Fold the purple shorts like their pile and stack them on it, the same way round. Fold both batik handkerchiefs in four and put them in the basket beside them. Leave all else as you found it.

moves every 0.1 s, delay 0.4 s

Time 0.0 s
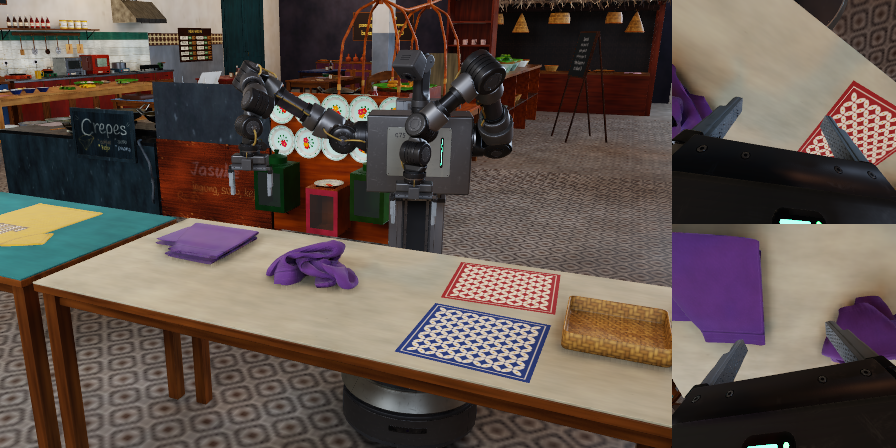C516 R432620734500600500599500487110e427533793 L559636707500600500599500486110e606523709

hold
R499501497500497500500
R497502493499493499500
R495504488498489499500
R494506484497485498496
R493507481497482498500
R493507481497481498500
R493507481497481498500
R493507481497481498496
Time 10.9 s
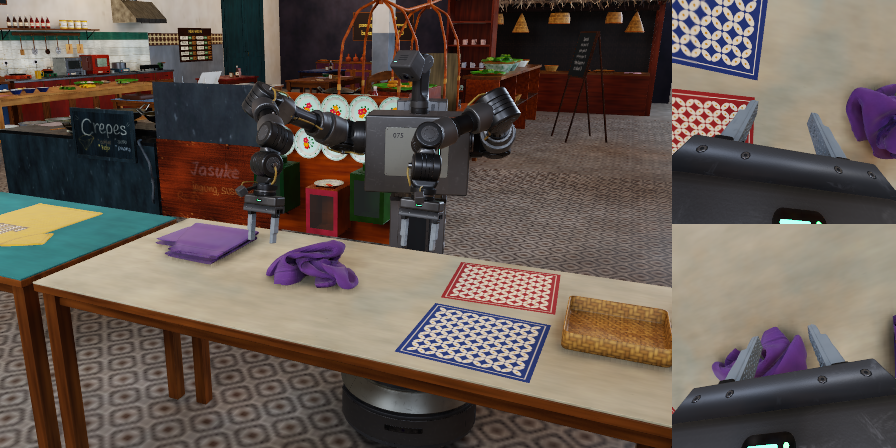C516 R445636670493598482415504553065e442546740 L555635648492599485412500547070e613547688

R473473524497513493500e486488535
R474474526497514492500e486490537
R475476528496515491500e486492540
R476477531496515490500e485494543
R479479532496515488500e485499544
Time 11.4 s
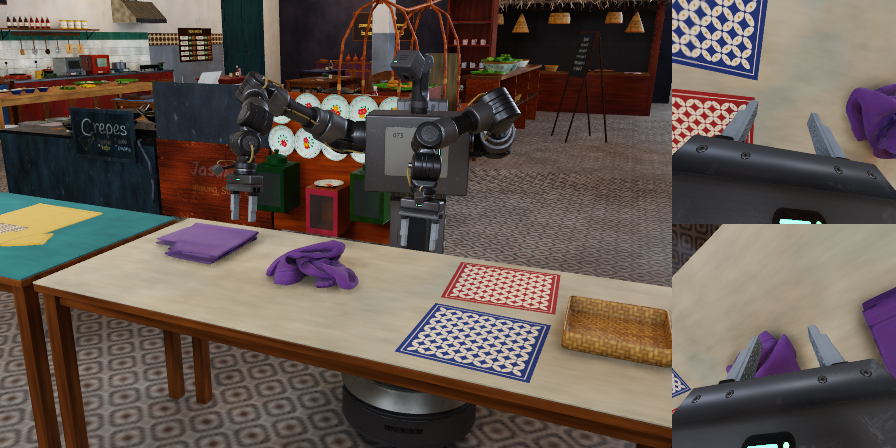C516 R431622680498598478429514569065e434539756 L555635648492599485412500547070e613547688

R483482533496515486500e485503545
R487485533495514484500e486507546
R492488532495513482500e487511545
R496491530495513481500e487517544
R501494527495511479500e488521541
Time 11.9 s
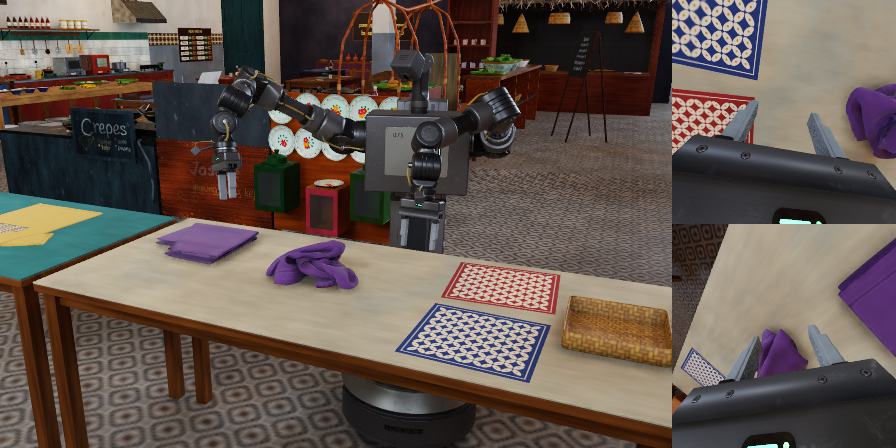C516 R419611695510595470455532584065e426537778 L555635648492599485412500547070e613547688

R507496524495509478500e488527537
R512498520495508476500e489532533
R516500516496506476500e490535528
R513508513496504480500e491538522
R504520511496502487500e492538516
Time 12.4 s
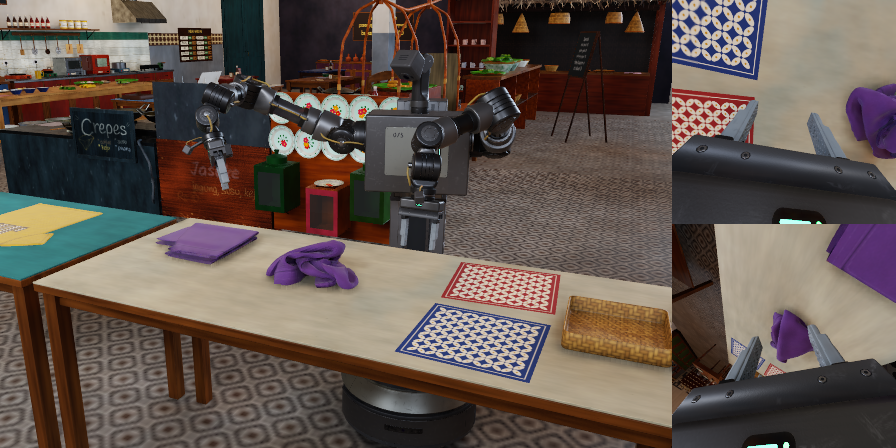C516 R418606710535583457488550586065e419547801 L555635648492599485412500547070e613547688

R499533508497502493500e494537511
R500539504499501496500e494537505
R506542499499499497500e495539498
R512541494499497498500e496536492
R518539489499495499500
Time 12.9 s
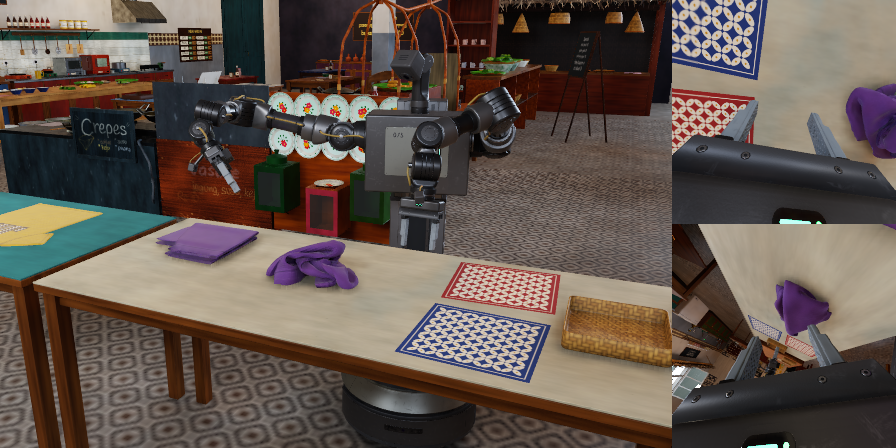C516 R421614717554566448510556582065e415566812 L555635648492598485412500547070e613547688

R523536486499493499500e496531482
R528533483499492500500e498529478
R531528479499490502500e500525472
R533526478500489503500e500519467
R534521476499488504500e501512465
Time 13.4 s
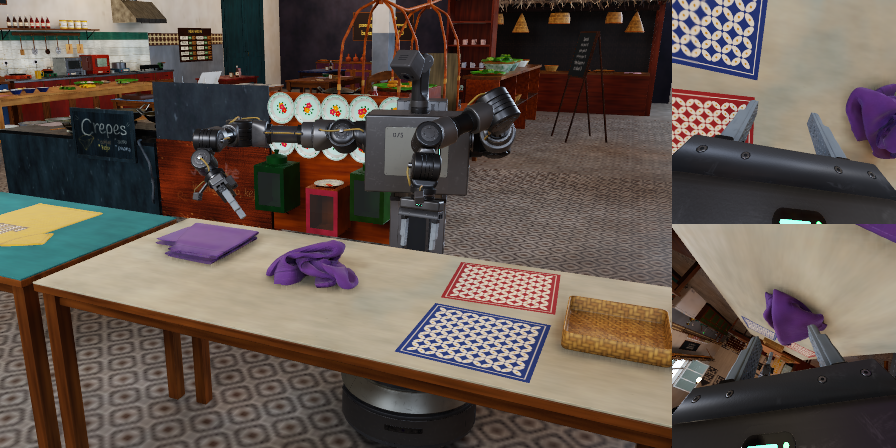C516 R428635713560563451507557582065e413585807 L555635648492598485412500547070e613547688

R534517477499487506500e502508463
R533513478499486507500e504505461
R531510479499486509500e505500461
R528507480499486510500e506492462
R524504482499486511500e507488463
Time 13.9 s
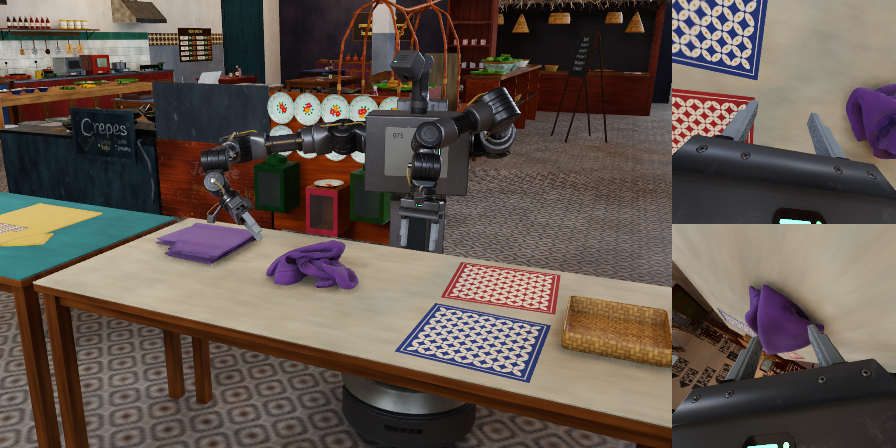C516 R445647702565566462488558580065e413594790 L555635648492599485412500547070e613547688

R519501483499487513500e508483465
R515499484499487514500e510481466
R510496486498487514500e509478469
R506494487498488515500e509475472
R501493488498489516500e511471475
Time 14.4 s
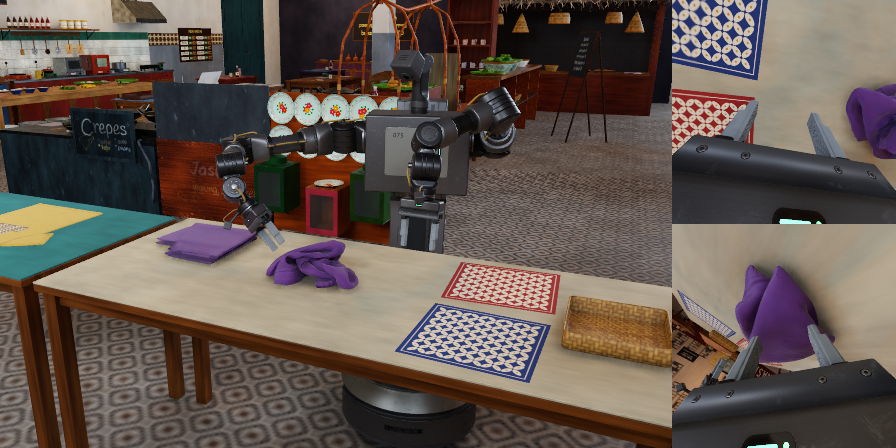C516 R459650692560577477458555572065e417590770 L555635648492599485412500547070e613547688

R498491490499490516500e510473478
R494488491499491515500e511472481
R491486491499492515500e511471484
R488486492499493515500e512470486
R486485493498494515500e512471489
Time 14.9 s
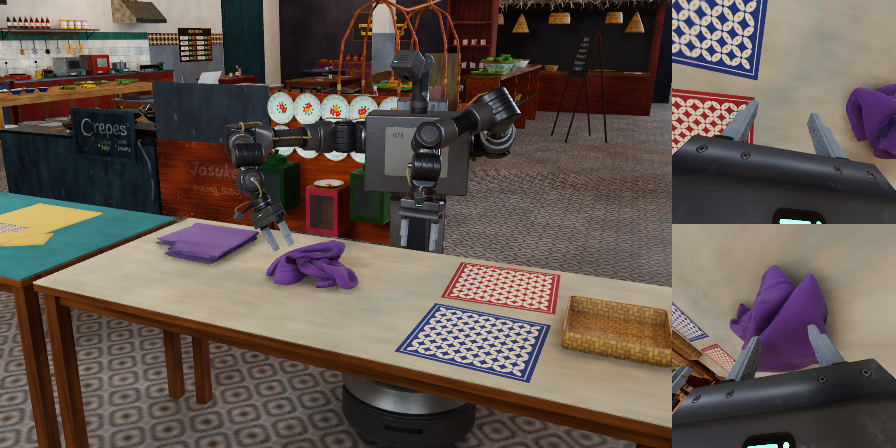C516 R461648685541590485431542559065e422577756 L555635648492599485412500547070e613547688

R485483494498494514500e511472492
R485483496499495513500e511474493
R484483496499496512500e511476494
R485484497499497511500e510478496
R486484497499498510500e509480497
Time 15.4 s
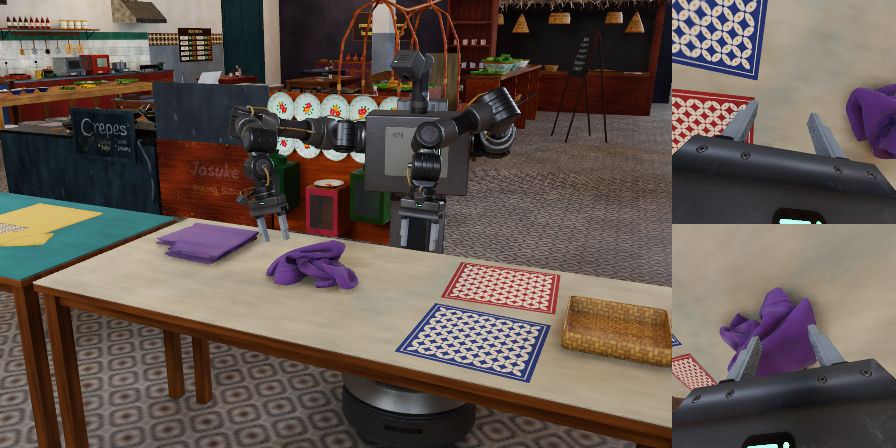C516 R455640681518597486415523548065e428562750 L555635648492599485412500547070e613547688

R488485498499498509500e508483498
R489487499500498508500e507486499
R491489500500499506500e506488499
R492492500500499505500
R495494499
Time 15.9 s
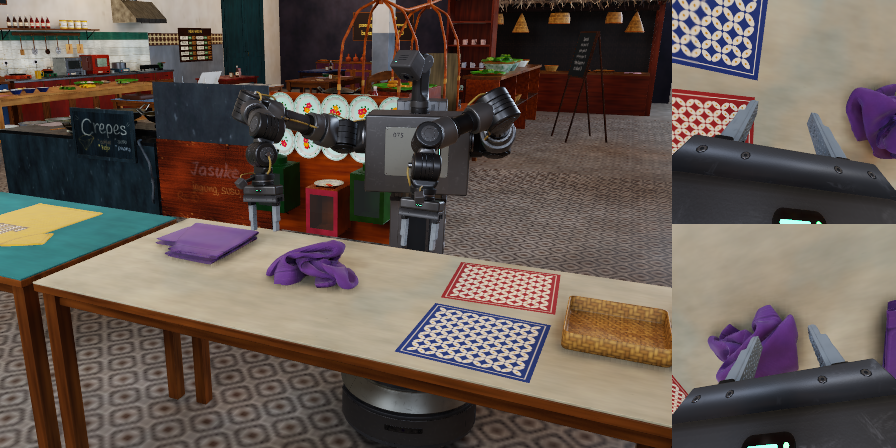C516 R447632679500599485410507543065e433551748 L555635648492599485412500547070e613547688

R497497500500500502500
hold
hold
hold
R501500499 B500500499
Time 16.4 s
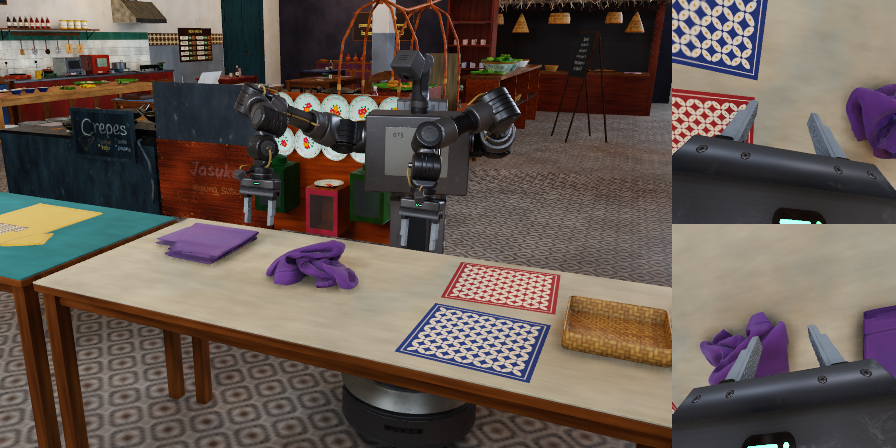C516 R444628679493599484409500542065e435548748 L555635648492599485412500547070e613547688

R502500498500499500500 L499500500 B500500497
R503500497 L497500501 B500500495
R503500497 L495500501500501500500 B500500492
R504500496500499500500 L493500501 B500500489
R506500494 L493500502500502500500 B500500486
R509500491500498500500 L494500502 B500500485
R511499488500497500500 L495499501500501500500 B500500483
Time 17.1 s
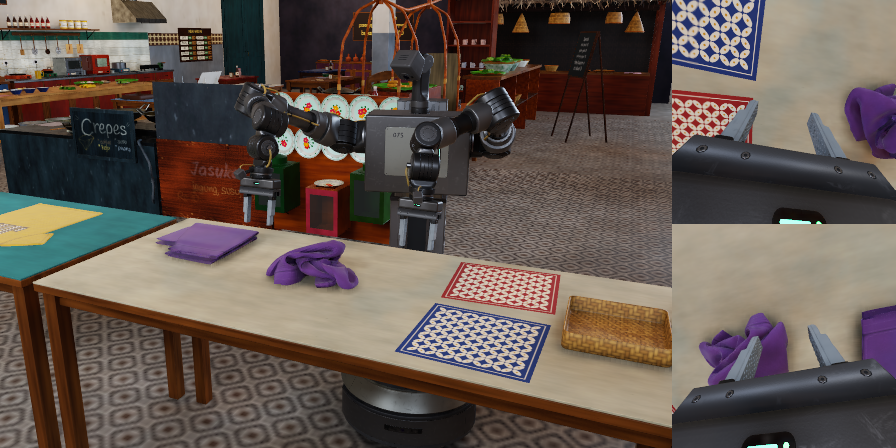C516 R444628680493599484409500542065e435547749 L553635648492599485412500548070e610547688

R513499486500497500500 L496500501 B500500482
R515499484500497500500 L496500501500501500500 B500500480
R516500483500496500500 L495500501 B500500479
R517500482499496500500 L495500501500501500500 B500500477
R518500481499496500500 L497500501 B500500477
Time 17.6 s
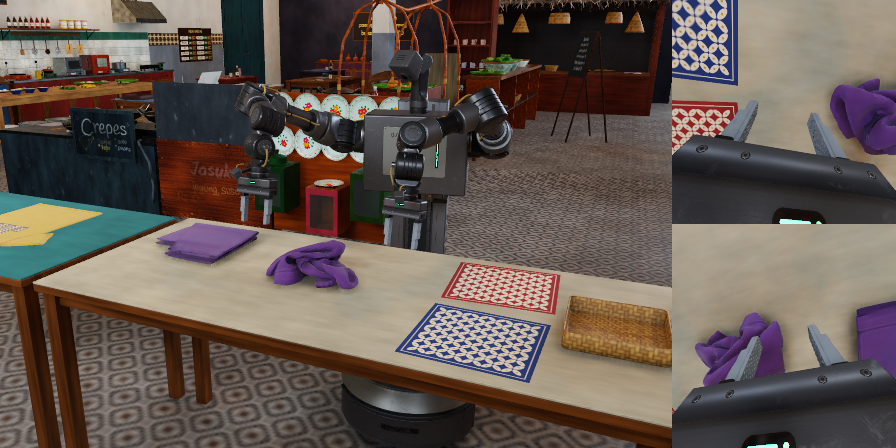C516 R441628682492599485410500544065e435547752 L541635650490599486416500555070e600548687

R518499480500495500500 L498500501 B500500477
R520500478500495500500e518497479 B500500477
R521500477500495500500 B500500477
R520500478500495500500 B500500478
R520499478500495500500 L501499500 B500500479
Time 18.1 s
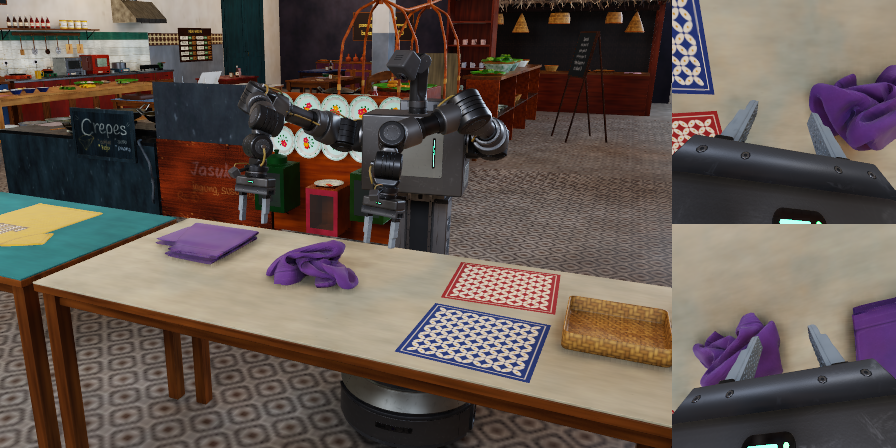C516 R439628684492598484411500545065e438547755 L526635654489599487422500562070e589548685

R519499479500496500500 L502499500 B500500479
R518500480500496500500 L502500499 B500500481
R518500481500496500500 L503500499 B500500483
R517500481499496500500 L504500498500499500500 B500500485
R515500483499496500500 L505499498 B500500487
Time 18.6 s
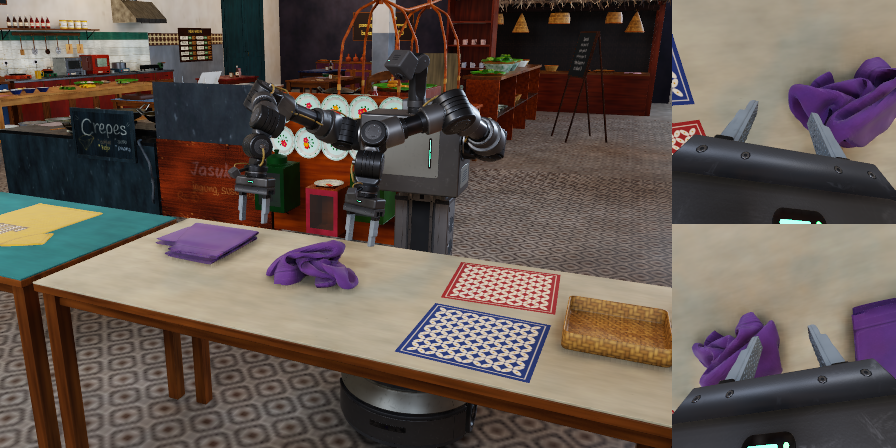C516 R440628684492599485411500545065e443547755 L514635659488599488427500569070e579548685

R514500485500497500500 L505500498500499500500 B500500489
R512499488500497500500 L505500498500499500500 B500500491
R510500490 L506500498500499500500 B500500494
R508500491500498500500 L506500497500499500500
R507500493 L506499497500498500500
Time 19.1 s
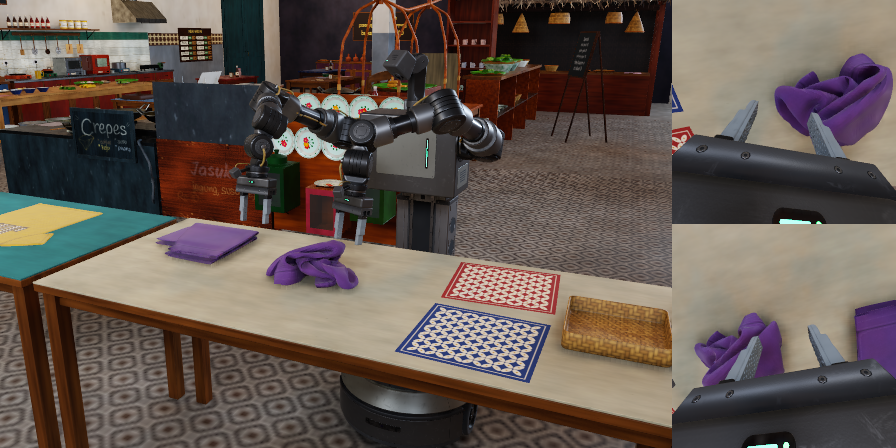C516 R441628683493598484410500544065e448548754 L507635661488599488431500572070e574548683

R505499494500499501500 L506500497
R503499497 L504500498
R502499498500499500500 L503500499
hold
R500500500
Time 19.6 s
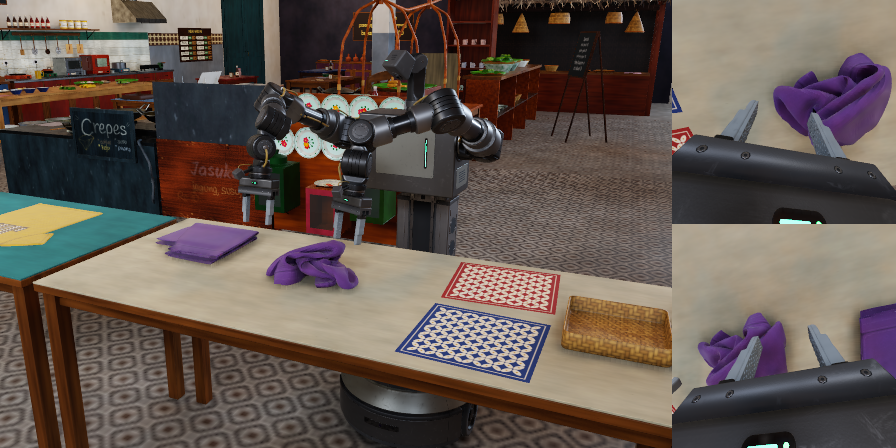C516 R444628680493599485409500542065e451548752 L508635661488599488430500572070e575548682

hold
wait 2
B508500496
B521500489
B531500483
B531500484
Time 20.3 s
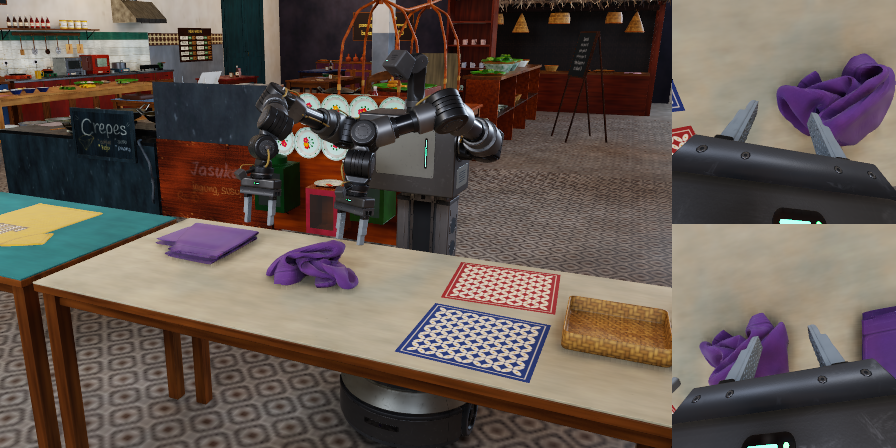C516 R444628679493599485409500541065e452548751 L509635661488599488430500571070e576547682

B520500489
hold
hold
hold
hold
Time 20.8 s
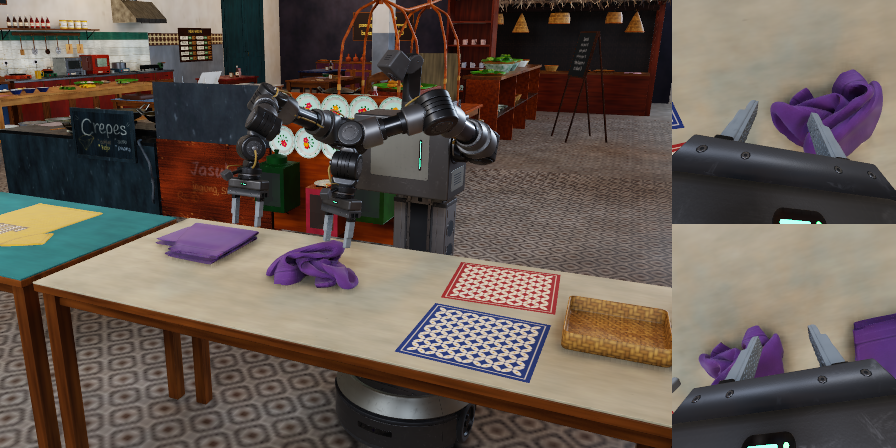C516 R432629673493599485411500545065e443549745 L497636652488599489433500574070e564548671

hold
hold
hold
hold
hold
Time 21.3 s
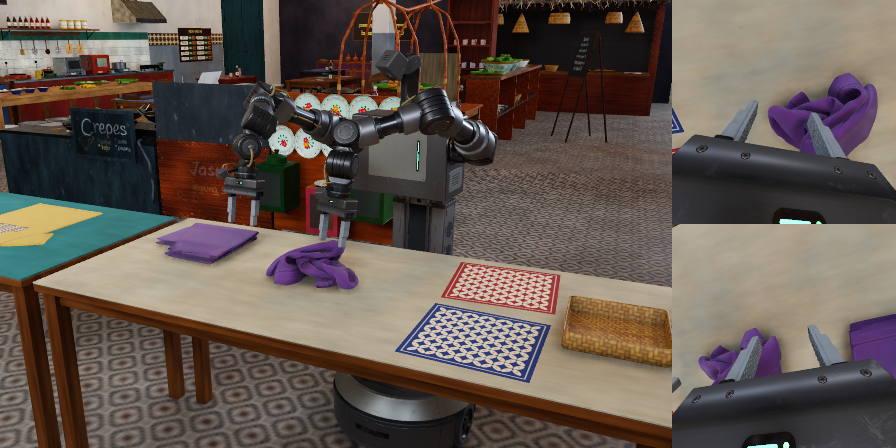C516 R434626676492598484411500545065e443548746 L498634655487598488434500575070e565547671

hold
L497505502501496500500
L494512502502492499500
L492518505502488498500
L491521508502486498497
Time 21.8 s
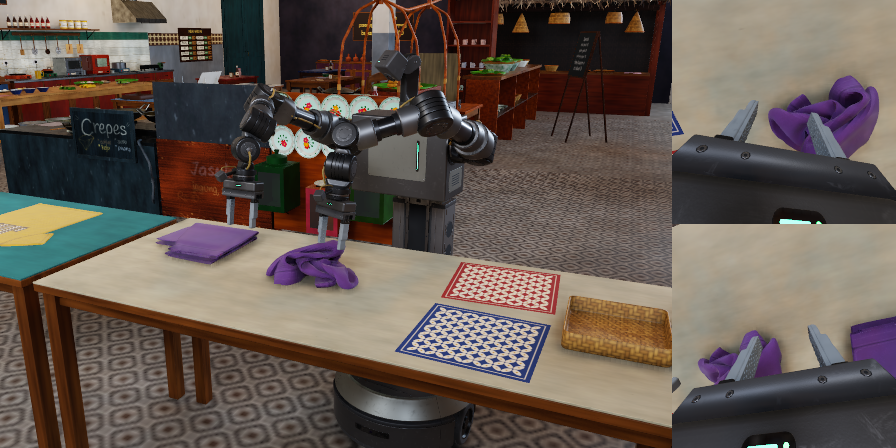C516 R433627674492599485411500545065e443548746 L497635653487598488433500575070e564547671

L491524509502484498500
L492526508502484498500
L494527506502484498500
L495528506502485499500
L496529505502488499500
